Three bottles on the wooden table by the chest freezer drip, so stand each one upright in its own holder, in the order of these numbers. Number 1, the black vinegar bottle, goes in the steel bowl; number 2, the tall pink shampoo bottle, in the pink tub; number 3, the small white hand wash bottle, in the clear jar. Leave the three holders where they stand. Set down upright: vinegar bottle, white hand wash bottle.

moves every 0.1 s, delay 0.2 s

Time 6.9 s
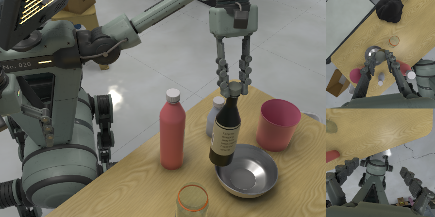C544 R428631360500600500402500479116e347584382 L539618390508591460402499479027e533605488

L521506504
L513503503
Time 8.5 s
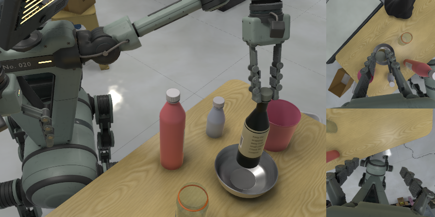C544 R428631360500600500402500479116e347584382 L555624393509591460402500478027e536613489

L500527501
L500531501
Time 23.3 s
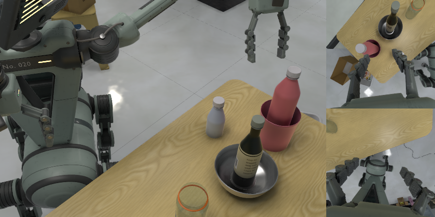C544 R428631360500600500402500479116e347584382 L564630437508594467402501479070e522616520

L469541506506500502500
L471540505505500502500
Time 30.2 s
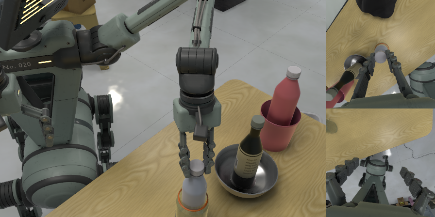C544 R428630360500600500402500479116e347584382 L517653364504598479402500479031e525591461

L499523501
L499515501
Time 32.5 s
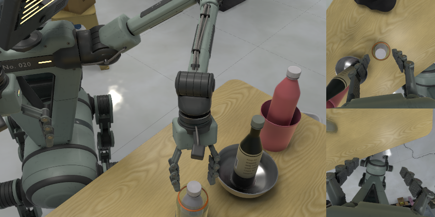C544 R428631360500600500402500479116e347584382 L517663366504598479402499479070e528595461

L486469526500500500534
L486475525501500500500
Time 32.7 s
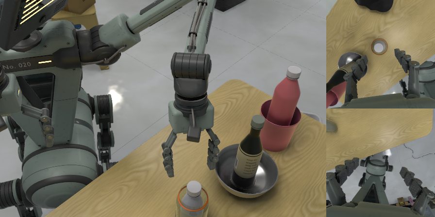C544 R428631360500600500402500479116e347584382 L514655370504598479402499479088e528593465

L489483519
L493490512
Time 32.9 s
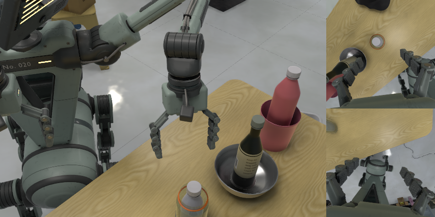C544 R428630360500600500402500479116e347584382 L511649376504598478402499479114e527593471

L497496506
hold
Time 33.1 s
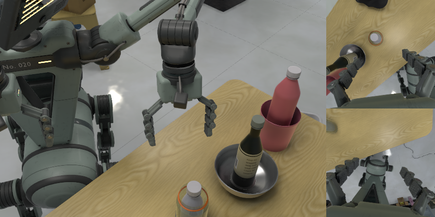C544 R428630360500600500402500479116e347584382 L509645379504598479402499479116e527592474

hold
hold
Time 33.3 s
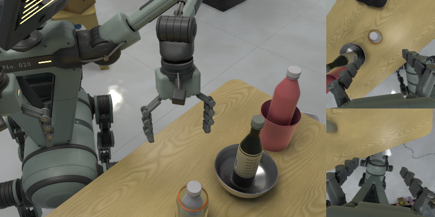C544 R428631360500600500402500479116e347584382 L508645380504598479402499479116e527592475

hold
hold
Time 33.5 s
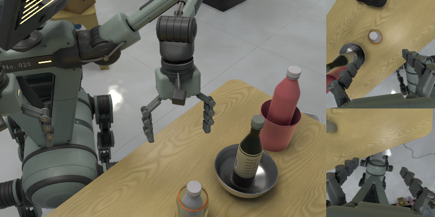C544 R428631360500600500402500479116e347584382 L508645380504598479402499479116e527592475

hold
hold
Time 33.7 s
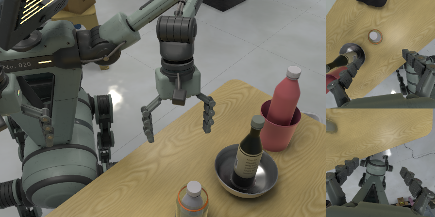C544 R428631360500600500402500478116e347584382 L508645380504598479402499479116e527592475

hold
hold
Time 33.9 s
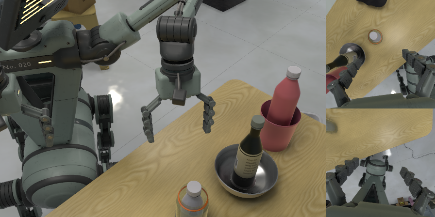C544 R428631360500600500402500479116e347584382 L508645380504598479402499479116e527592475

hold
hold
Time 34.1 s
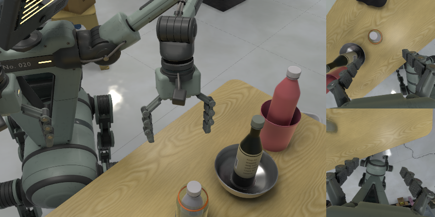C544 R428631360500600500402500479116e347584382 L508645380504598479402499479116e527592475

done
